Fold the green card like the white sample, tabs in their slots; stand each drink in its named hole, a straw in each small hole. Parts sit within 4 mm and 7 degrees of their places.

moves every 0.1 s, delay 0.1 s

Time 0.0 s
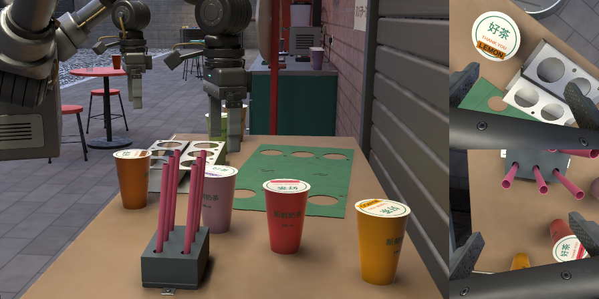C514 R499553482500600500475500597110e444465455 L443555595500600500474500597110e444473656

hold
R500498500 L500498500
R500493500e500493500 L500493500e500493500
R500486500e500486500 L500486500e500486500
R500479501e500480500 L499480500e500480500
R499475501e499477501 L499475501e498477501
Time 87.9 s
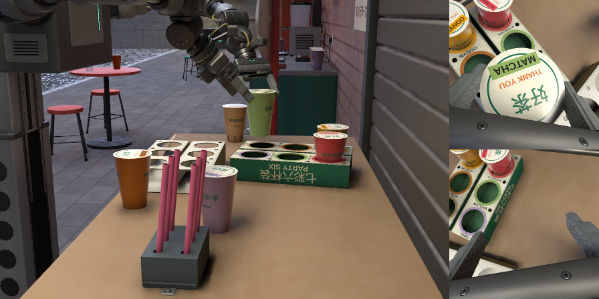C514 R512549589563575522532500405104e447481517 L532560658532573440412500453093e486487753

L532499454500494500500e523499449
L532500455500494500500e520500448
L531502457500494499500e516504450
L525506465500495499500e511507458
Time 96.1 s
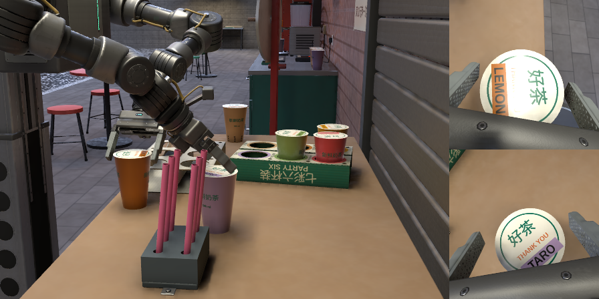C514 R498579542562573529542500409110e407501491 L442587576482573434404500526110e486512671

hold
hold
L500500500500500500480
hold
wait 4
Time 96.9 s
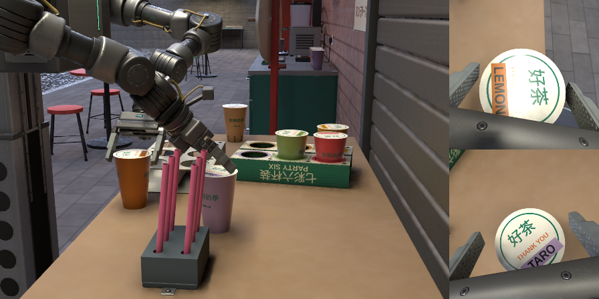C514 R498579542562573529542500409110e407501491 L442587576482573434404500526104e486512671

hold
hold
L500495500500500500495
L500484500
L500469501e506472499
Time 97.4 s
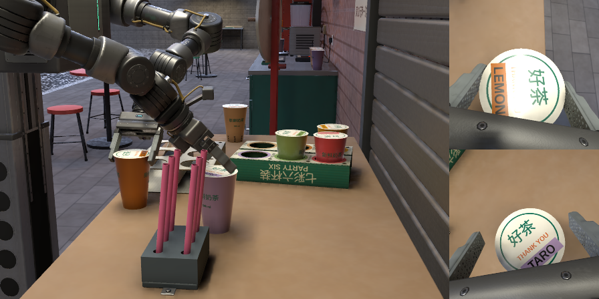C514 R498579542562573529542500409110e407501491 L442586576482573434404500526093e487511671

R500499501 L503456504500499500500e508463502
L510451508500498500500e510459509
L522453516500495500500e513462522
L532460524500493500500e514464531
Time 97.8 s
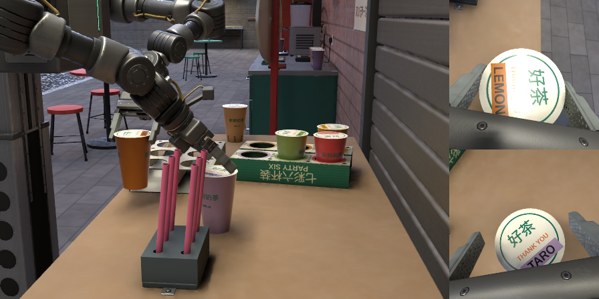C514 R498579542562573529542500409110e407501491 L444572577483573434403500525093e489499672

L540463529499492500500
L543468531499491500500
L545471533499490500500
L546475534500490500500
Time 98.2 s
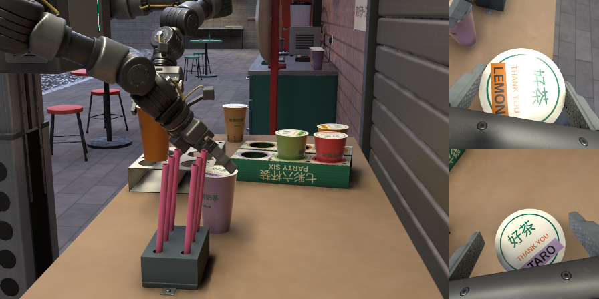C514 R498579542562573529542500409110e407501491 L461556589491573432401500513093e495484692

L546479534500490500500
L548482535500490500500e501484545
L549485536500489500500e499487545
L549485537500489500500e497489544
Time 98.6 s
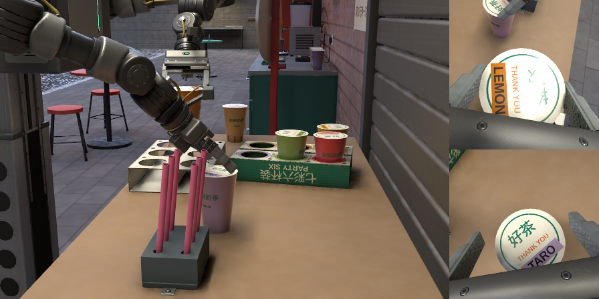C514 R498579542562573529542500409110e407501491 L480548603500573432400500499093e496478710

L548486537500489500500e495490540
L548486536499489499500e494492539
L548487536499489499500e493494535
L549486536500490500500e492494533
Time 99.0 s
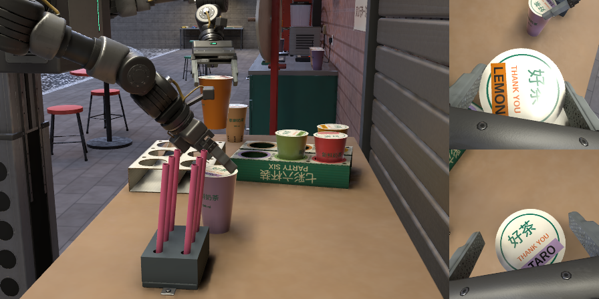C514 R498579542562573529542500409110e407500491 L499543617511573433401500483093e494475726

L548486536500490500500e491492529
L549486536500489500500
L548486537500489499500
L547487536500489500500
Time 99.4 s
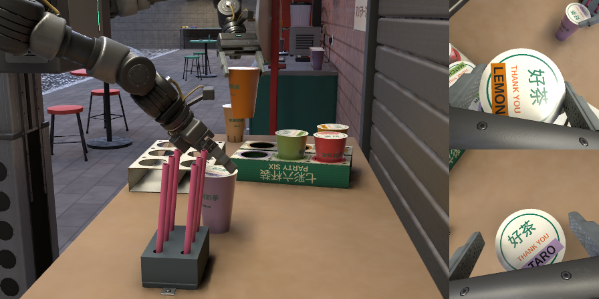C514 R498579542562573529542500409110e407501491 L517539630519573435404499471093e491473735

L548490537500489500500
L549496537500489500500
L547508536500490499500
L542521532500490499500
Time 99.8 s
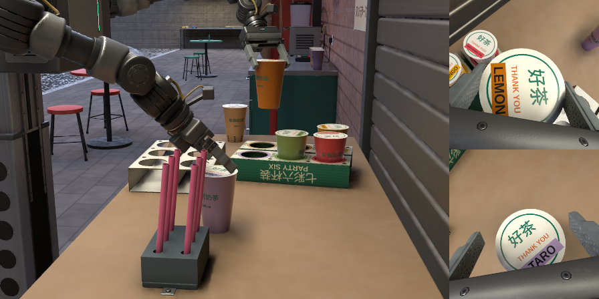C514 R498579542562573529542500409110e407501491 L539536646530574439410499456093e489474743

L537534529500491500500e502521503
L531543524500493500500e503524500
L523549518500495500500
L516547513500496499500
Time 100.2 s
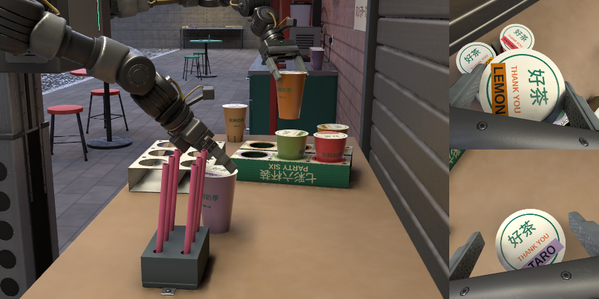C514 R498579542562573529542500409110e407501491 L553548656536573442415499447093e490480744

L510538509
L505525505500498500500
L501511501
hold
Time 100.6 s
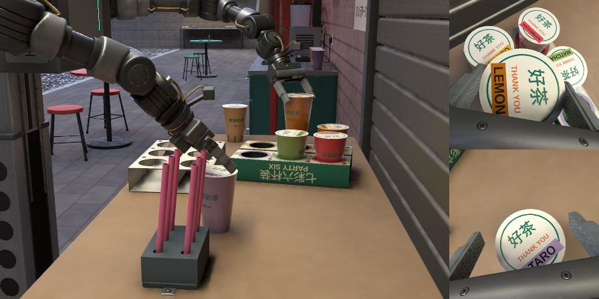C514 R498579542562573529542500409110e407501491 L558565661538573444418500443093e491491742

hold
hold
hold
hold
hold
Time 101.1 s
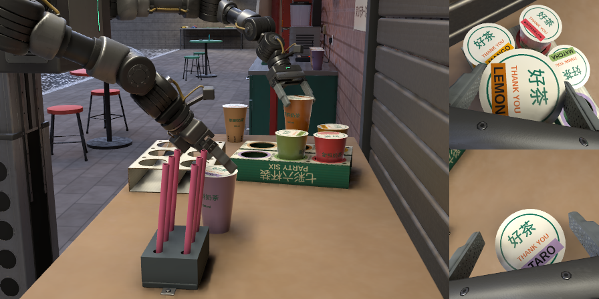C514 R498579542562573529542500409110e407501491 L558565660538574444418500443093e491491742

L498497499
hold
hold
hold
L499509501499500499500
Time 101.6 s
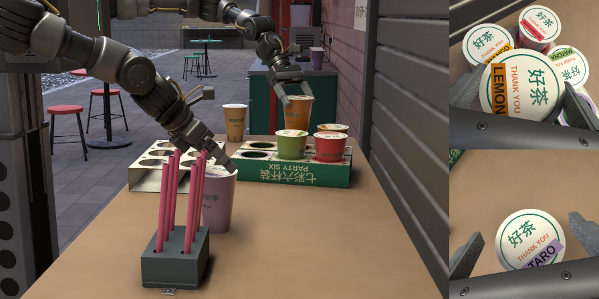C514 R498579542562573529542500409110e407501491 L558565660538574444418500443093e491491742

L499521501
L499532501
L500533500
L499532500
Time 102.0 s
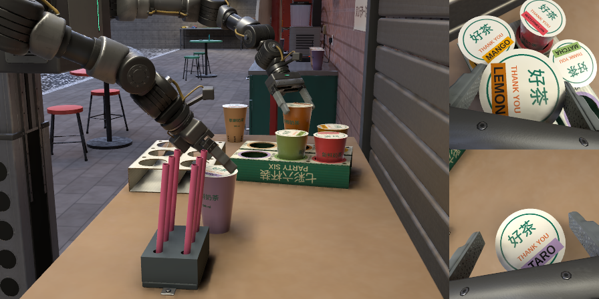C514 R498579542562573529542500409110e407501491 L558572660539573443418500443093e491496741

L499526501
L499519501
L498514501
L499507500
